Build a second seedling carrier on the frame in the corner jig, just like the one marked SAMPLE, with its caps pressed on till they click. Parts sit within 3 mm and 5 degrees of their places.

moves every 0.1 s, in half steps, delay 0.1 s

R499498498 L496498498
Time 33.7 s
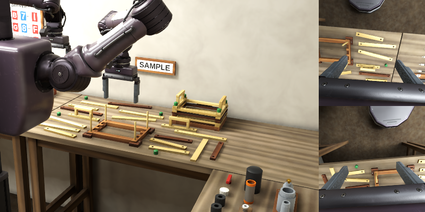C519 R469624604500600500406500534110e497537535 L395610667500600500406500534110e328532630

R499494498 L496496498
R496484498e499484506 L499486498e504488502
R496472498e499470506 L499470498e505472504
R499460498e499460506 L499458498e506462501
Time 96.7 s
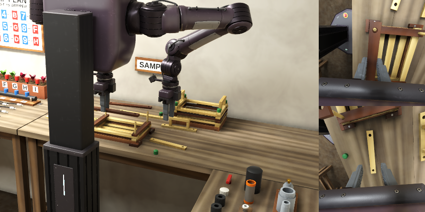C519 R515656644500600500547500588041e571547614 L448653655500600500533500594021e408558710

L497520499
L498538501501502502500
L498534501
L497524499
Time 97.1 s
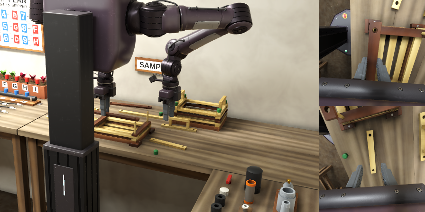C519 R515656644500600500547500588041e571547614 L448659655499600500534500594021e409561710

L497538497
L497556499
L497554499e500526494
L497540499501500497517
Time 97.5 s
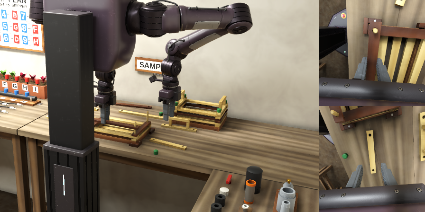C519 R515655644500600500547500588041e571546614 L448670655499600500534500594021e409568708

L499520498
hold
L497500499
hold
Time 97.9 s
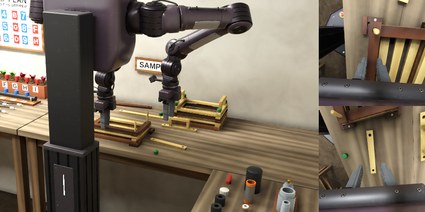C519 R515656644500600500547500588041e571546614 L448673655500600501534499594034e409570708

hold
L498494501
L499480503
L500460511
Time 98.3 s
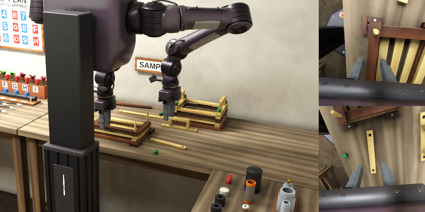C519 R515656644500600500547500588041e571546614 L448671655500600501534499594038e409568708

L501438532500498500500
L501424555500498500503
L504440584500498500500e445434518
L506468609498496501500e437446513
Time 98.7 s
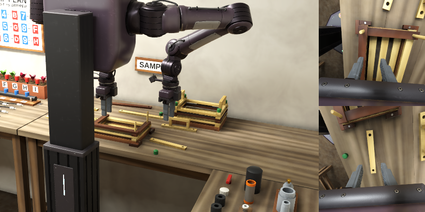C519 R515656644500600500547500588041e571547614 L449657668500600501533499595038e400556712

L510488624498496501500e441464507
L511496633500496500500e456476502
L509498633502496499500e468480501
L509498633502494499500e485484501
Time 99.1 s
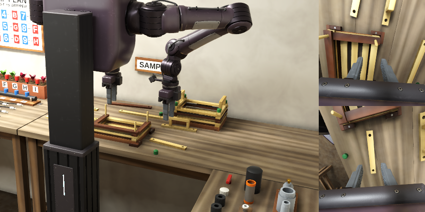C519 R515655644500600500547500588041e571546614 L451655693500600500530500595041e391551713

L509500633500494500500e501492502
L510500635502494499500e513496501
L509500633502494499500e527502503
L509498633500494500500e543506501
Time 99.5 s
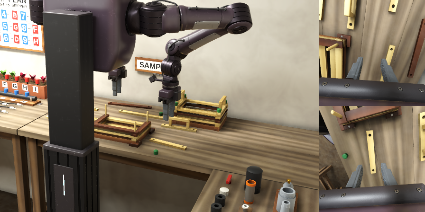C519 R515656644500600500547500588041e571547614 L454656727500600500525500597041e392548713

L510500631500494500500e559512497
L511498626502496499500e572516492
L507496611
L505498588502496499500
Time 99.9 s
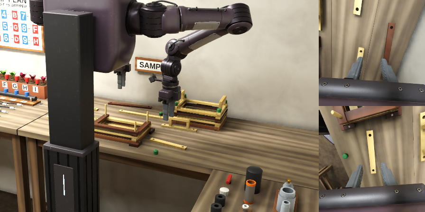C519 R515655644500600500547500588041e571546614 L457655755500600499522501597041e406551712

L502500557
L500496534
L497498514
L496500501
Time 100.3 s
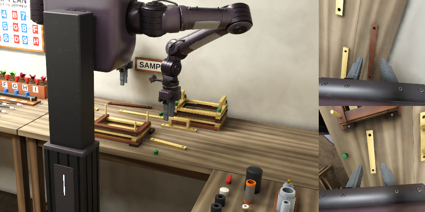C519 R516656644500600500547500588041e571546614 L457656765500600499521501598041e415556709

L497500497502500499500
hold
hold
hold
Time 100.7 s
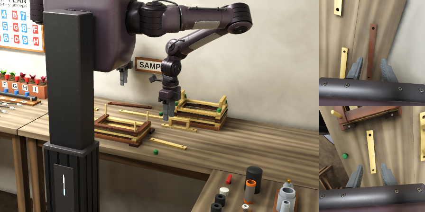C519 R515656644500600500547500588041e571546614 L457656765500600500521500598041e415556709

hold
L495498493
hold
hold
L494498496
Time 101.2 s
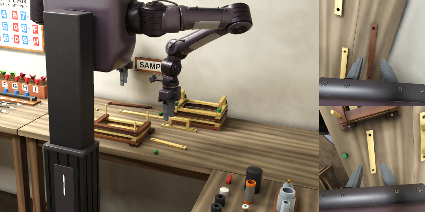C519 R515656644500600500547500588041e571546614 L457656764500600500521500598041e414555709

hold
hold
R497502497 L497502497
R497514497e499516503 L497512497e509520497
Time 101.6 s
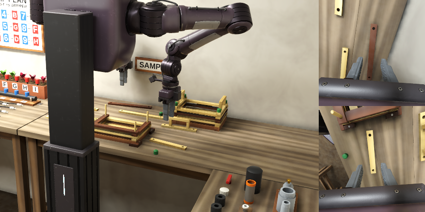C519 R515656644500600500547500588041e571547614 L457656764500600500521500598041e414555709

R499530498e499534503 L496528495e507536497
R500542500e500542504 L497542497e509548497
R498550501e498546507 L497550497e513554495
R497546499e498542507 L497546497e511550496
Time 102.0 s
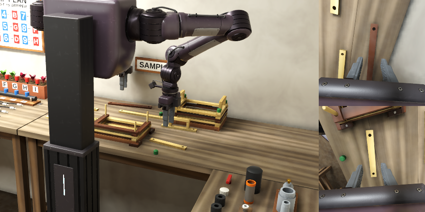C519 R515665644500600500547500588041e571556614 L457665764500600500521500598041e415564709

R497540499e500540504 L497540497e509546497
R497534499e499538503 L497534497e507544497
R499536498e499540503 L496536495e507546497
R499536498e501540502 L497534497e507544497
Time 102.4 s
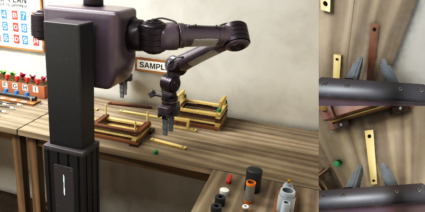C519 R515674644500600500547500588041e571564615 L457674764500600500521500598041e415573709

R499528498e500536500 L497528497e504538499
R497512499e500520500 L497512497e504522500
hold
hold
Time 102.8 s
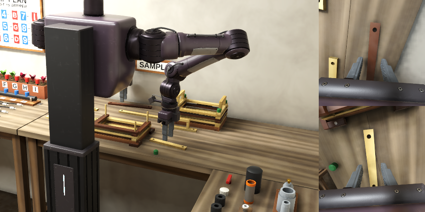C519 R515678644500600500547500588041e571569614 L457678764500600500521500598041e414577709

hold
hold
L497518497
L497534497
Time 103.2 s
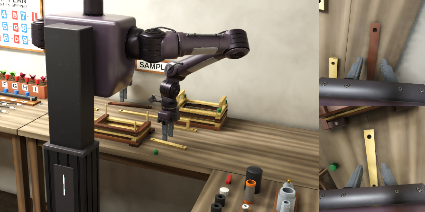C519 R515678644500600500547500588041e571569614 L457680764500600500521500598041e415579709

L499532496
L497520499500500500460
L497510497
hold
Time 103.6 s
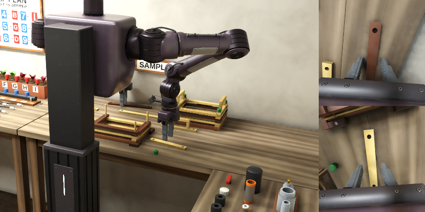C519 R515678644500600500547500588041e571569614 L457685764500600500521500598039e418584707

hold
hold
hold
L496494495
L495478493
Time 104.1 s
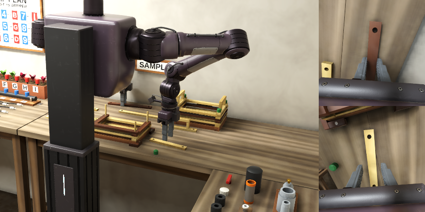C519 R515678644500600500547500588041e571569614 L457685764500600500521500598021e418583707

L496460489
L496432467
L497408441500502500500
L498402420500504500500
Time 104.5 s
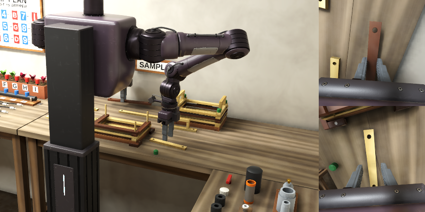C519 R515678644500600500547500588041e571569614 L458674760500600501521499598021e405571712

L499410404
L500422391498504501500
R500500500 L502438380498508501500e460456496
L502460373498508501500e476450492
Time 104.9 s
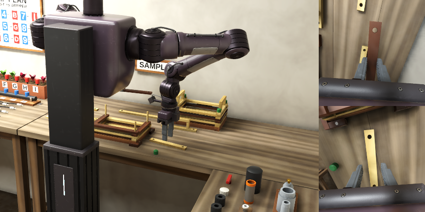C519 R515678644500600500547500588041e571569614 L458655738500600501524499597021e391559712

L501484370498508501500e489464493
L501498370498508501500e501488497
L501502371498506501500e509500501
L502502380498506501500e520504501
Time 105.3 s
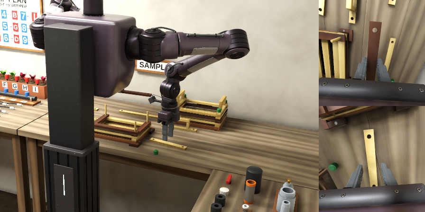C519 R515678644500600500547500588041e571569614 L459651710500600501530499595021e391554711

L501500393e522506502
L500504419497502499500e522506501
L499508451497502499500
L498508477
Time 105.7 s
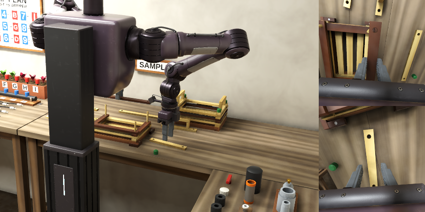C519 R516678644500600500547500588041e571569614 L459652689500600500533500594021e395555711

hold
L497500497
hold
hold
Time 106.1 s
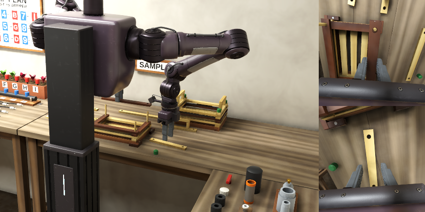C519 R515678644500600500547500588041e571569614 L459653688500600500533500594021e395556711

hold
L498500501
L499500503
hold
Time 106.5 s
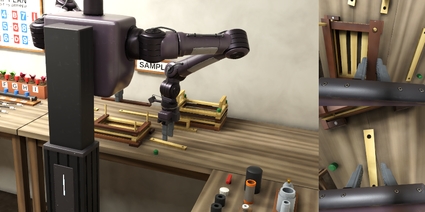C519 R515678644500600500547500588041e571569614 L459653688500600500533500594021e395556711

hold
L497502499
L499520498503502501500
L499536498
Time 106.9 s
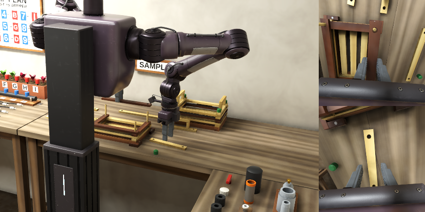C519 R515678644500600500547500588041e571569614 L459655688500600500534500594021e397557711

L499532498
R497502499 L498524501
R497516499e500518500 L497538499
R497532497e502532499 L497556499
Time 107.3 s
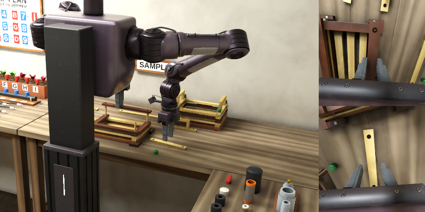C519 R515680644500600500547500588041e571571614 L460663688499600501534499594021e399562712

R499532498e499526503 L497554499
R500520500500500500460e500518500 L499540498500500500517
R498508501 L497520499
hold
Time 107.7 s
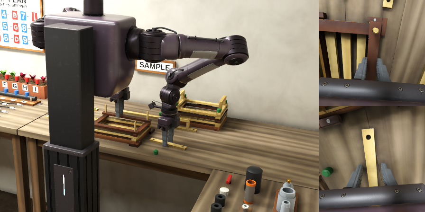C519 R516685644500600500547500588041e571575614 L460673688499600501534500594023e401567712

hold
hold
hold
hold
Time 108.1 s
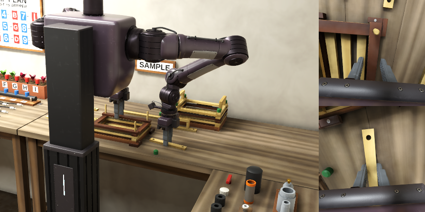C519 R515685644500600500547500588021e571575614 L459673688499600501534500594038e401567712

hold
R497496499 L499496498
R498480501e499500492 L497480499
R497460503500504500500e504498482 L494462502
R493432511500514500500e502484489 L484440514
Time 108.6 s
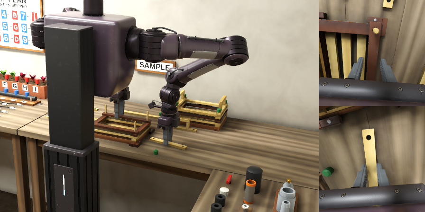C519 R515682645500600500548500588021e571575611 L460670688499600501534500594038e399565712

R490408525500528500500 L469430531500500500503
R482402539499544498500 L444450557
R475410548499556498500 L427478578e407476492
R464436552497566499500e480458567 L413494594e403486487
